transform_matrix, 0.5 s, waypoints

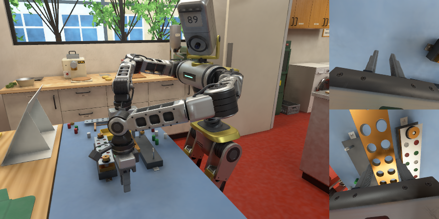R 457 90 130, 0 0 -100, 100 -4 0, 58. L 516 320 72, 0 0 -100, 0 -100 0, 30. Base. Camera 629 908 513, -37 -87 -31, -92 40 -1
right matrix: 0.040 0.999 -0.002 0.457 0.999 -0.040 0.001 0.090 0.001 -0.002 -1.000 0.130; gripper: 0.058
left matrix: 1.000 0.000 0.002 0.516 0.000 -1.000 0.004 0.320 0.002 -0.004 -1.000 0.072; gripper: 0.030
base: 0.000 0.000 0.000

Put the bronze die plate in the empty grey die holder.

right matrix: 0.040 0.999 -0.001 0.400 0.999 -0.040 0.001 0.060 0.001 -0.001 -1.000 0.137; gripper: 0.047
left matrix: 1.000 0.001 0.001 0.515 0.001 -1.000 0.004 0.319 0.001 -0.004 -1.000 0.073
